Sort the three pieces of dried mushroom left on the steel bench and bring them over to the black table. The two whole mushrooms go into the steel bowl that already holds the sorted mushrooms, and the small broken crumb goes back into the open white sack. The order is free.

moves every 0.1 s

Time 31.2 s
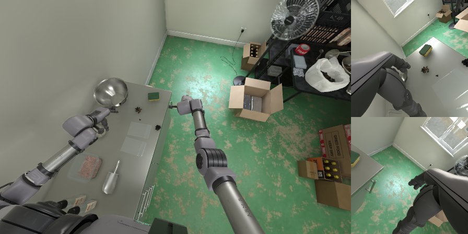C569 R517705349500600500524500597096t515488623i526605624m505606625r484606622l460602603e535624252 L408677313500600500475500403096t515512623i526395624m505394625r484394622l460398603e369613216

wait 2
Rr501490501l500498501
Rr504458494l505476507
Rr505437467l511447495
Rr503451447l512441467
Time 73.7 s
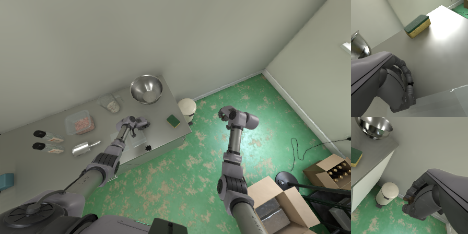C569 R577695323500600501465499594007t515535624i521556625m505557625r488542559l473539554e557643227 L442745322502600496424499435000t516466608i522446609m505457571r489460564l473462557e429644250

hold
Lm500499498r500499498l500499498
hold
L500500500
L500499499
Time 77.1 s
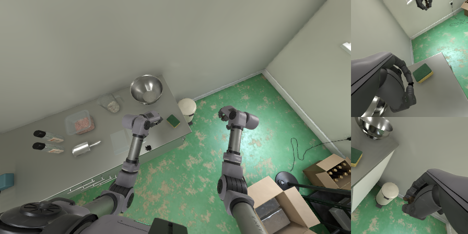C569 R577695323500600501465499594006t516535624i521556625m505557625r488542559l473539554e557643227 L472695313500600500425500434000t516466608i521446610m505457570r489459563l473462556e445651219

B499497499
B498491496
B496484493
B494477491
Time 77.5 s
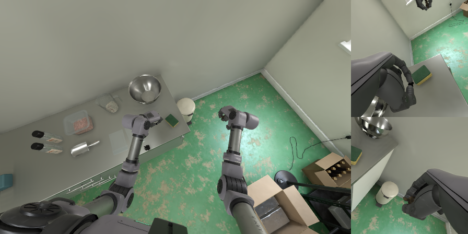C569 R577695323500600501465499594006t516535624i521556625m505557625r488542559l473539554e557643227 L471695313500600499425500434000t516466608i521446610m505457570r489459563l473462556e445651220

B492471489
B490465486
B488459483
B487452481
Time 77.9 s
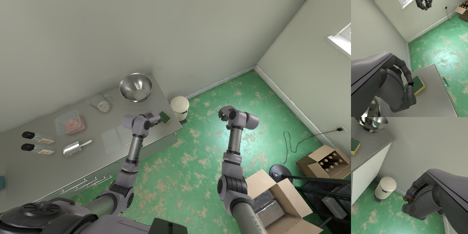C569 R577695323500600501465499594006t516535624i521556625m505557625r488542559l473539554e557643227 L471695313500600499425500434000t516466608i521446610m505457570r489459563l473462556e445651220

B485447479
B484443477
B483440476
B482437474
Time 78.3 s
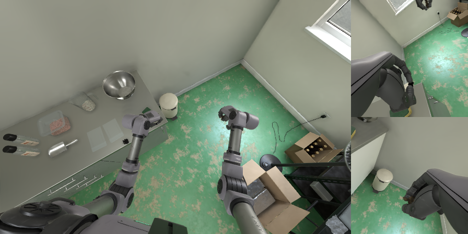C569 R577695323500600501465499594006t516535624i521556625m505557625r488542559l473539554e557643227 L471695313500600499425500434000t516466608i521446610m505457570r489459563l473462556e445651220

B481434473
B480431472
B479429472
B479428471
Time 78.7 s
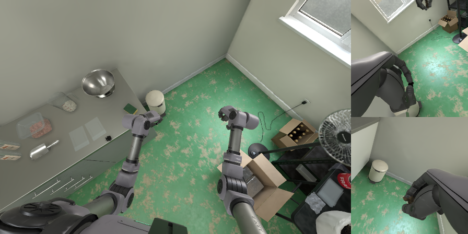C569 R577695323500600501465499594006t516535624i521556625m505557625r488542559l473539554e557643227 L471695313500600499425500434000t516466608i521446610m505457570r489459563l473462556e445651220

B479427470
B479427470
Rt499504499 B479428471
B479429471
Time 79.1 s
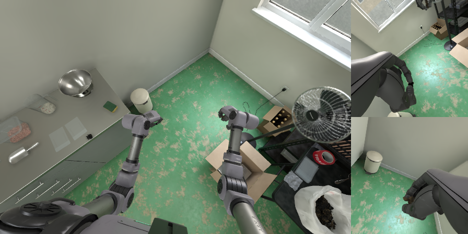C569 R577695323500600501465499594007t515535624i521556625m505557625r488542559l473539554e557643227 L472695313500600499425500434000t516466608i521446610m505457570r489459563l473462556e445651220

B480431472
B481433473
B482436474
B482439475
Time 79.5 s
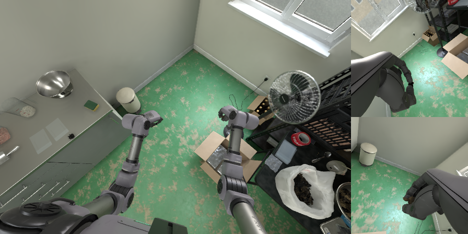C569 R578695323500600501465499594007t515535624i521556625m505557625r488542559l473539554e557643227 L472695313500600499425500434000t516466608i521446610m505457570r489459563l473462556e445651220

B483443477
B485448479
B488455482
B489460484
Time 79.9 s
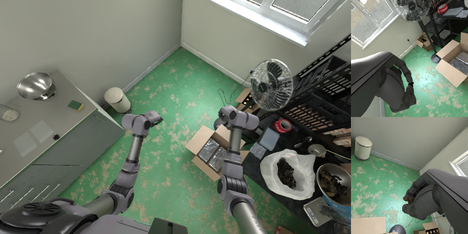C569 R578695323500600501465499594007t515535624i521556625m505557625r488542559l473539554e557643227 L472695313500600499425500434000t516466608i521446610m505457570r489459563l473462556e445651220

B491466486
B492472488
B494478491
B496484494
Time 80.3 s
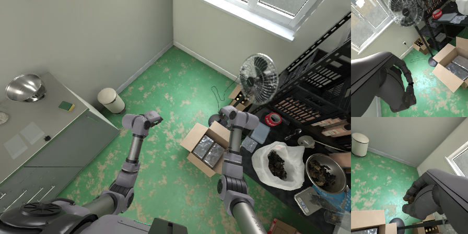C569 R578695323500600501465499594007t515535624i521556625m505557625r488542559l473539554e557643227 L472695313500600499425500434000t516466608i521446610m505457570r489459563l473462556e445651220

B498491497
B499496498
B501495498
B503489495
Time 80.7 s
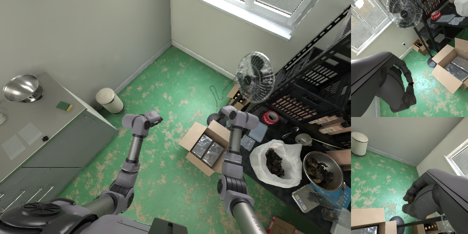C569 R577695323500600501465499594007t515535624i521556625m505557625r488542559l473539554e557643227 L471695313500600499425500434000t516466608i521446610m505457570r489459563l473462556e445651220

B504481493
B505473490
B506467487
B507461484
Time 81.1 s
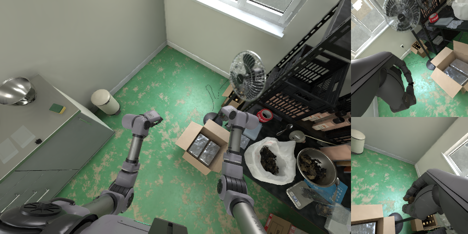C569 R577695323500600501465499594007t515535624i521556625m505557625r488542559l473539554e557643227 L471695313500600499425500434000t516466608i521446610m505457570r489459563l473462556e445651220

B508456483
B509450481
B510444478
B510441476
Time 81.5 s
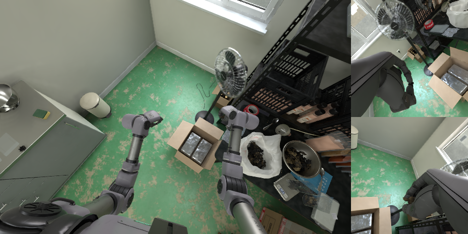C569 R577695323500600501465499594007t515535624i521556625m505557625r488542559l473539554e557643227 L472695313500600499425500434000t516466608i521446610m505457570r489459563l473462556e445651220

B511436475
B511434474
B512431473
L500500500 B513427471
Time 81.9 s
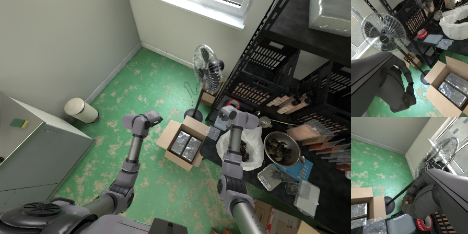C569 R577695323500600501465499594007t515535624i521556625m505557625r488542559l473539554e557643227 L471695313500600499425500434000t516466608i521446610m505457570r489459563l473462556e445651220

B513426471
B513425471
B513425471
B513425471
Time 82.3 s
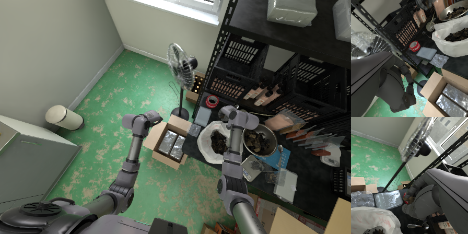C569 R577695323500600501465499594007t515535624i521556625m505557625r488542559l473539554e557643227 L472695313500600499425500434000t516466608i521446610m505457570r489459563l473462556e445651220

B512425470
B512428471
B512432473
B512435475
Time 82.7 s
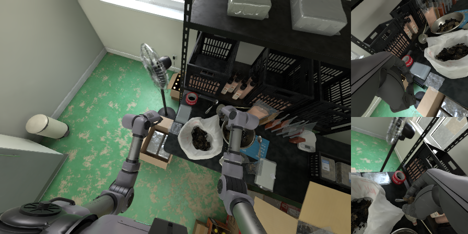C569 R578695323500600501465499594007t515535624i521556625m505557625r488542559l473539554e557643227 L472695313500600499425500434000t516466608i521446610m505457570r489459563l473462556e445651220

B511437475
B510441477
B509446479
B509451481
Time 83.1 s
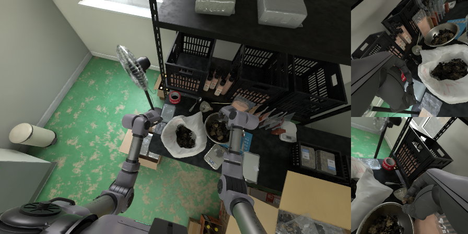C569 R578695323500600501465499594007t515535624i521556625m505557625r488542559l473539554e557643227 L472695313500600499425500434000t516466608i521446610m505457570r489459563l473462556e445651220

B508457483
B507463485
B506469488
Rt501505499m500497499 B504476491
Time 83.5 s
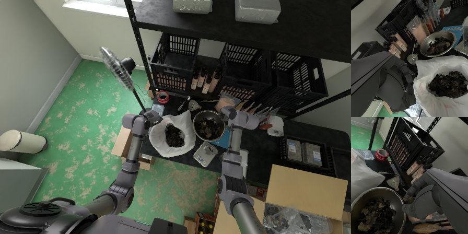C569 R578695323500600501465499594007t515535624i521556625m505557625r488542559l473539554e557643227 L472695313500600499425500434000t516466608i521446610m505457570r489459563l473462556e445651220

B503483493
B502489495
hold
hold
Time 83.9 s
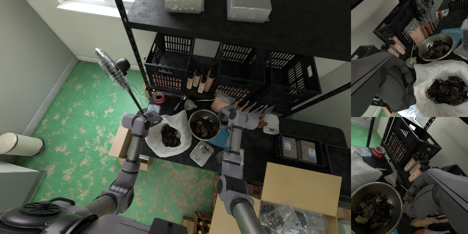C569 R578695323500600501465499594006t516535624i521556625m505557625r488542559l473539554e557643227 L472695313500600499425500434000t516466608i521446610m505457570r489459563l473462556e445651220

hold
hold
hold
hold
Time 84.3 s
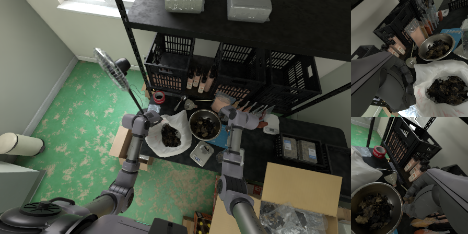C569 R577695323500600501465499594006t516535624i521557625m505557625r488542559l473539554e557643227 L472695313500600499425500434000t516466608i521446610m505457570r489459563l473462556e445651220

R500504500e500504500 L500504500e500504500
R500509500e500509500 L500509500e500509500
R500516500e500516500 L500516500e500516500
R500521500e500520500 L500521500e500520500
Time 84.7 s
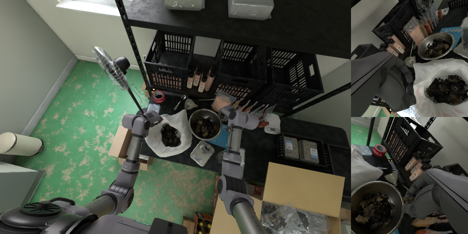C569 R577695323500600501465499594006t516535624i521557625m505557625r488542559l473539554e557642227 L472696313500600499425500434000t516466608i521446610m505457570r489459563l473462556e445650220

R500526500e500522500 L500526500e500522500
R500526500e500522500 L500527500e500522500
R500523500e500522500 L500524500e500522500
R500521500t499504499e500522500 L500521500e500522500
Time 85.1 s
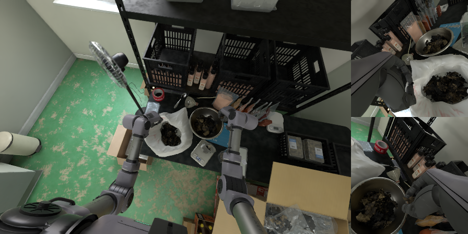C569 R577697323500600501465499594007t516535624i521557625m505557625r488542559l473539554e557642227 L472697313500600499425500434000t516466608i521446610m505457570r489459563l473462556e445650220

R500522500e500522500 L500521500e500522500
R500522500e500522500 L500522500e500522500
R500522500e500522500 L500522500e500522500
R500522500e500522500 L500522500e500522500
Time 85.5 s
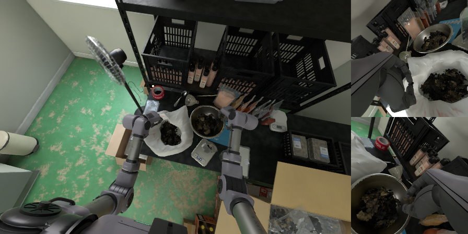C569 R577697323500600501465499594007t515535624i521556625m505557625r488542559l473539554e557641227 L472697313500600499425500434000t516466608i521446610m505457570r489459563l473462556e445650220

R500522500e500522500 L500521500e500522500
R500520500e500521500 L500520500e500521500
R500521500e500521500 L500521500e500521500
R500521500e500521500 L500521500e500521500
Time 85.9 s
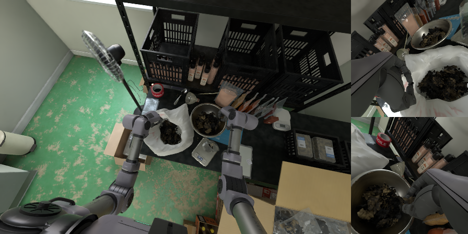C569 R577697323500600501465499594007t515535624i521556625m505557625r488542559l473539554e557642227 L472697313500600499425500434000t516466608i521446610m505457570r489459563l473462556e445650220

R500522500e500522500 L500522500e500522500
R500521500e500522500 L500521500e500522500
R500518500e500522500 L500518500e500521500
R500514500e500521500 L500514500e500521500
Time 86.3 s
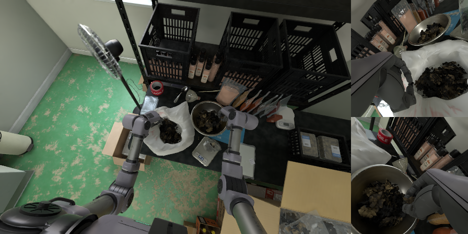C569 R577696323500600501465499594007t515535624i521556625m505557625r488542559l473539554e557641227 L472696313500600500425500434000t516466608i521446610m505457570r489459563l473462556e445650220

R500507500e500513500 L500507500e500513500
L500502500
hold
hold
hold
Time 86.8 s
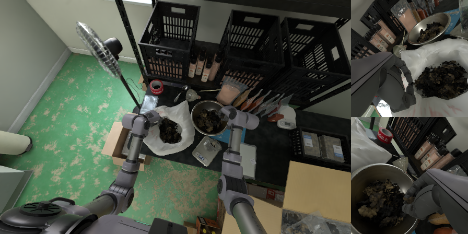C569 R577695323500600501465499594007t515535624i521556625m505557625r488542559l473539554e557643227 L472695313500600499425500434000t516466608i521446610m505457570r489459563l473462556e445651220

R499501500
R495503502 L504501499500502500500
R489507505 L508502498500505500500
R478513511 L516504496500509500500
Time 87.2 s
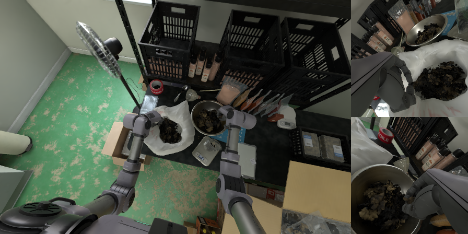C569 R574697324500600500465500594007t515535624i521556625m505557625r488542559l473539554e556642228 L474696312500600500421500438000t516466608i521446609m505457570r489459563l473462556e446651220

R470519515 L522506495500513500500
R472528514t500505498 L524510494500515500500
R480536509 L523514495500515499500
R489535505t500506498m500496498 L520526495500512499500
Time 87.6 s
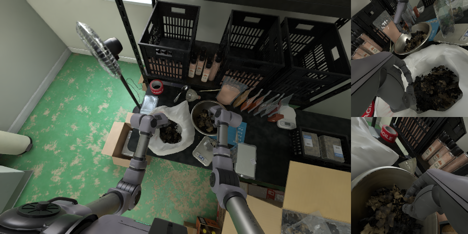C569 R564709329500600500465500594006t515535624i521556625m505557625r488542559l473539554e549640234 L484701310500600500410500456000t516466608i521446610m505457570r489459563l473462556e453650222

R496529501500500500500r500500499l500501499 L515536496500507500500
R500521500i500498500m500495498 L508544497
R501517499m500496498 L503545499
R500509500t500504499i500499500 L499537500
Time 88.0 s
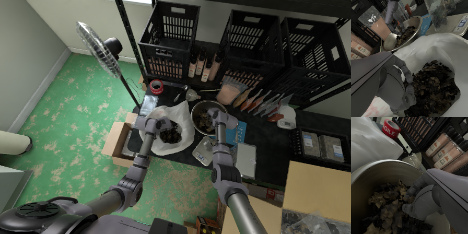C569 R563718330500600500465500594006t515535624i521556626m505557625r488542559l472540553e551637238 L486718309500600499409499459000t516466608i521446610m505457570r489459563l473462556e454650225

L499529501
Rm500497499r500500501l500499501 L500521500
L500515499
R500500500 L500507500
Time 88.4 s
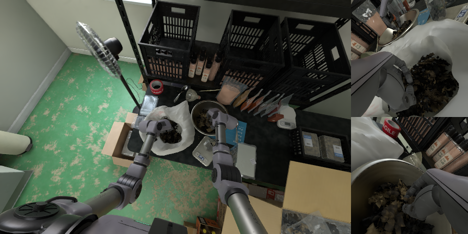C569 R564718330500600500465500594007t515535624i521556626m505557625r488542559l473539554e551637238 L486726309500600499409500459000t516466608i521446609m505457570r489459563l473462556e453650228

L500503500
hold
hold
Rt500503500m500497499 Lt500499500
Rt500501500m500499500 Li500501500
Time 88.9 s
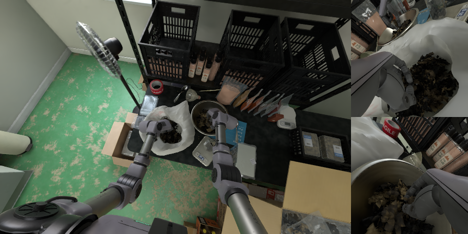C569 R564718330500600500465500594007t515535624i521556626m505557625r488542559l473539554e551637238 L486726309500600500409500459000t516466608i521446609m505457570r489459563l473462556e453650228

Rt500499500i500501500m500501500 Lt500501500i500499500
hold
Rt500499500i500502500m500501500 Lt500502500i500498500
Rt500499500m500501500 Lt500504500i501494500m500500502r500500502l500500501
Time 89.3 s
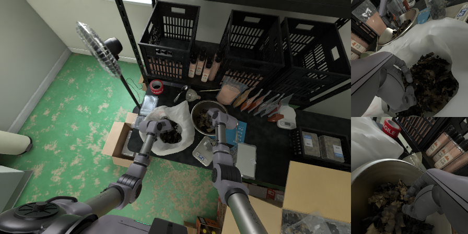C569 R564718330500600500465500594009t515534624i521558625m505559626r488542559l473539554e551637238 L486726309500600500409500459002t516467609i522445610m505457570r489459563l473462556e453650228

Rt500496500i500503500m500503500 Lt500507500i501491500m500500503l500501502
Rt500493500i501508500m500507500r500499502l500500502 Lt500509500i501489500r500500502l500501502
Rt500490500i501511500m500509500r500499504l500499503 Lt500509499i501489500m500500502r500500502l500501502
Rt500489500i501512500m500511500r500499505l500499504 Lt500510501i501489500
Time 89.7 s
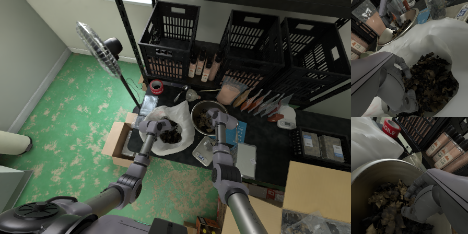C569 R564718330500600500465500594023t515528624i522565625m505566626r489541562l473538556e551637238 L486726309500600500409500459017t515477608i523432609m505457573r489460565l473463559e453650228

Rt500487500i501511500m500511500r500499504 Lt500511504i501489501l500500501
R500500500t500485500i501510500m500511500l500500502 Lt500509505i501491503
Rt500488500i501507500 Lt500504503
Rt500494500l500500501 Lt500501500i500498502
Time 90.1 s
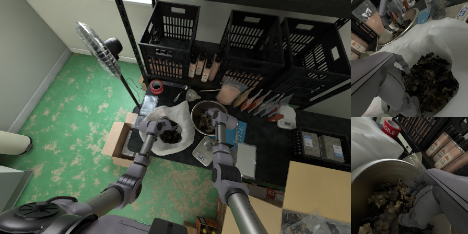C569 R564718330500600500465500594052t515511624i523579625m505579626r489540565l473538559e551637238 L486726309500600500409500459034t515488613i524420612m505457574r489459566l473463560e453650228

Rt501500500
Rt500502500i500501500r500500501
hold
hold
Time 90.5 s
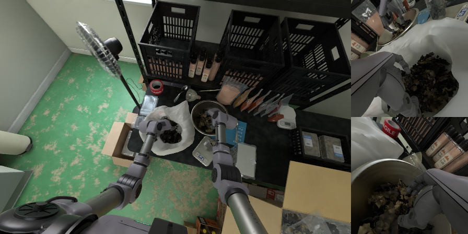C569 R564718330500600500465500594054t515511624i523580625m505580626r489540566l473538559e551637238 L486726309500600500409500459034t515488612i524420613m505457574r489459566l473463560e453650228

Rt500502500
hold
R500498500 L500498500
R500492500 L500492500
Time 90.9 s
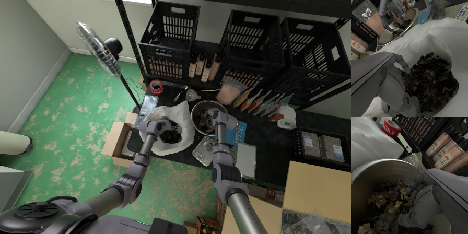C569 R564718330500600500465500594052t515513624i524580625m505580626r489540566l473538559e551637238 L486726309500600500409500459034t515488612i524420613m505457574r489459566l473463560e453650228

R500483500 L500484500
R500469500 L500471500
R501455499 L501459500
R505447497500501500500 L500450500
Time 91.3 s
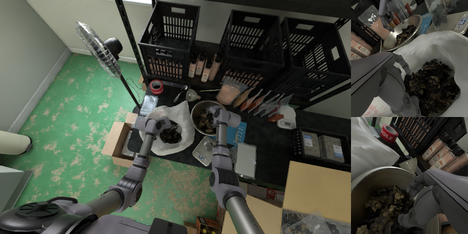C569 R564705330500600501465500594052t515513624i524580625m505580626r489540566l473538559e549640234 L486715309500600500409500459034t515488612i524420613m505457574r489459566l473463560e454650224

R509446493499503500500 L500447500500500500500
R515448489499509500500 L498446500
R520451485500516500500 L496447501
R525453480500519500500 L487450505
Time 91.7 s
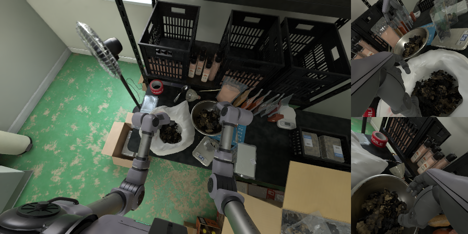C569 R570684325500600501477500597052t515513624i524580625m505580626r489540566l473538559e547643228 L486693309500600500409500459034t515488612i524420613m505457574r489459566l473463560e457649222

R528456478499519500500 L476455510
R530457479499519500500 L465464515
R530456479500519500500 L458472519
R529458479500519500500 L454478520
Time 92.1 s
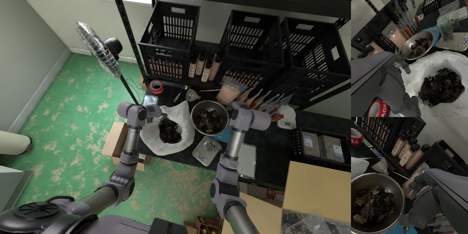C569 R581665316500600501504499600052t515513624i524580625m505580626r489540566l473538559e551645223 L473677315500600500409500459034t515488612i524420613m505457574r489459566l473463560e442650231

R527461480499517500500 L452480520
R520471485499513500500 L452482519
R514480491499509500500 L452482520
R506491496 L453482520
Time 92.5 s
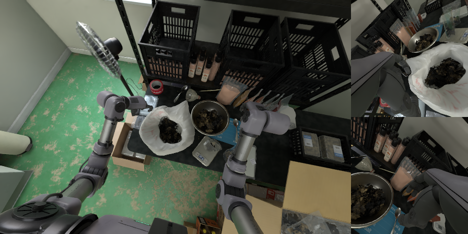C569 R590653310500600500523500597052t515513624i524580625m505580626r489540566l473538559e556645223 L453669323500600500409500459034t515488612i524420613m505457574r489459566l473463560e414644240

L452481520
R500500500500500500500 L453482519
L453483519
L453482520
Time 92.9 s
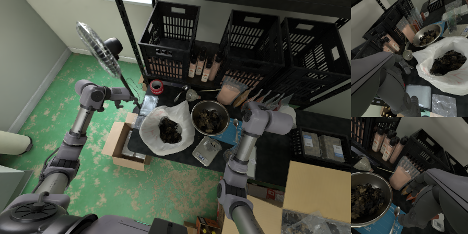C569 R590652309500600500525500597052t515513624i524580625m505580626r489540566l473538559e557644223 L434661331500600500409500459034t515488612i524420613m505457574r489459566l473463560e392630247

L452482520
L454482520501500500500
L459484517
L470488513
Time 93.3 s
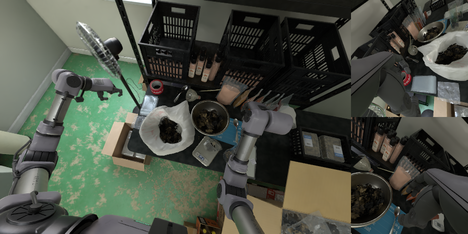C569 R590652309500600500525500597052t515513624i524580625m505580626r489540566l473538559e557645223 L415654339500600500409500459034t515488612i524420613m505457574r489459566l473463560e381617252

L480493508
L490497504
hold
hold
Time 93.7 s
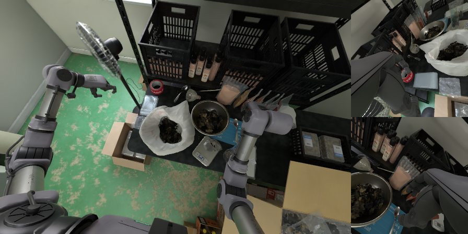C569 R590652309500600500525500597052t515513624i524580625m505580626r489540566l473538559e556644223 L409652341500600500409500459034t515488612i524420613m505457574r489459566l473463560e380614254

hold
B500501501
B500504502
B499509504
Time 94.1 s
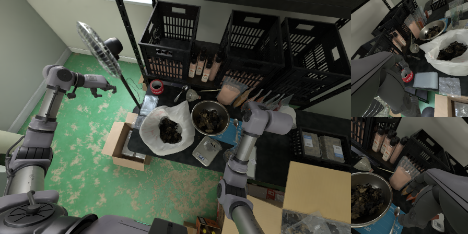C569 R591652309500600500525500597052t515513624i524580625m505580626r489540566l473538559e556644223 L409652341500600500409500459034t515488612i524420613m505457574r489459566l473463560e380614254

B499514507
B498519510
B498523512
B498528513
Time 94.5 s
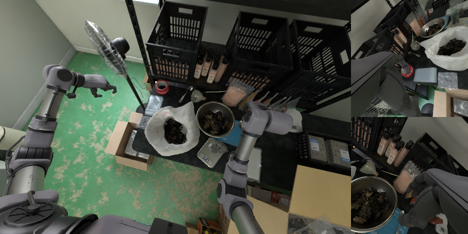C569 R591652309500600500525500597052t515513624i524580625m505580626r489540566l473538559e556644223 L409652341500600501409500459034t515488612i524420613m505457574r489459566l473463560e380614254

B498533516
B497537518
B496540520
B496544522
